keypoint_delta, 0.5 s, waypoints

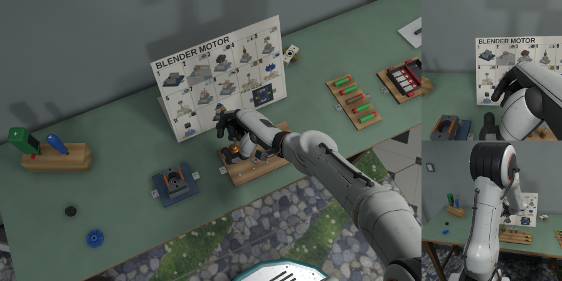R 30 941 393, -60 79 -11, -23 -5 97, 15, tips 24 41 155, 25 92 157, 9 62 105, -14 57 93, -31 55 84. Base. Camera 1928, 0 92 40, 100 0 0

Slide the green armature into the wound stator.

R579546527473482520485484512t500500499i500498500m500500500r500500500l501500499 B500500500
